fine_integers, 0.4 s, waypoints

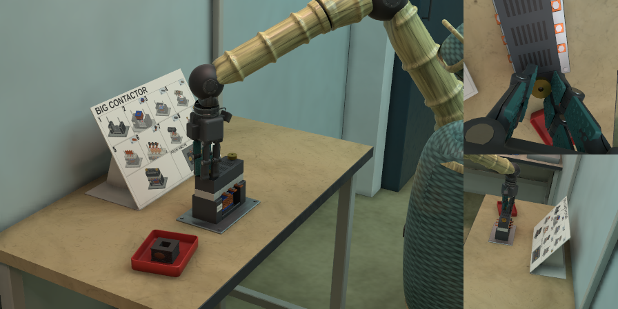R 685 163 150, -1 1 -100, -84 54 1, 21. Camera -101 1670 937, 39 -83 -40, -90 -44 1
68546,16255,15029,15033,-27582,-172,2120

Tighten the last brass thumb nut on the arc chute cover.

68554,16242,15038,13344,-28437,-51,1066
